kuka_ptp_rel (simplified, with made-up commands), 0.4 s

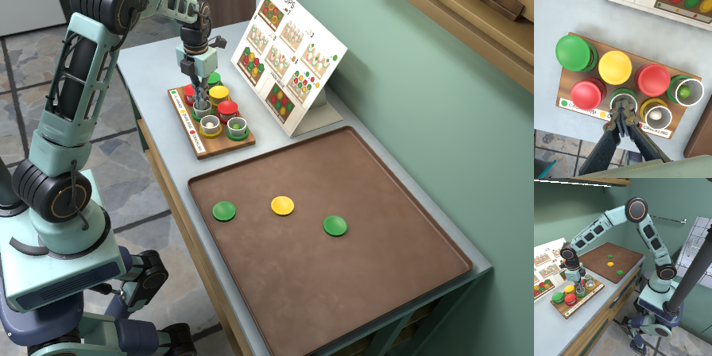R joints -25 32 17 96 -11 54 16, 441 315 71, 0 0 -100, 51 -86 0, 0. Torso joints 289. Base. Camera 135 -652 918, 31 57 -76, 89 -45 4

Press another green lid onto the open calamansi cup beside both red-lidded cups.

PTP_REL {A1 -2.65, A2 -0.19, A3 -3.93, A4 -0.23, A5 2.56, A6 -0.29, A7 14.48}
GRIP(0.1)
